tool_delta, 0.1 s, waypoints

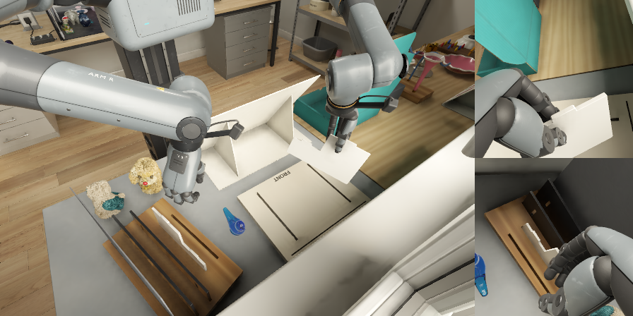R -98 461 338, 6 92 39, -40 38 -83, 18, tips 16 30 124, 25 64 125, 6 64 124, -14 65 121. L 266 452 461, -4 96 -28, -48 -27 -84, 0, tips 17 -37 123, 24 -53 125, 6 -53 124, -13 -53 121. Base. Camera 665, 0 73 68, 100 0 0

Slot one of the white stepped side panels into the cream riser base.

R490519506488491511501t500500500i500500500m500500500r500500500 L502489513508501517501t507460477i498526487m500510495r500506497 B500500500
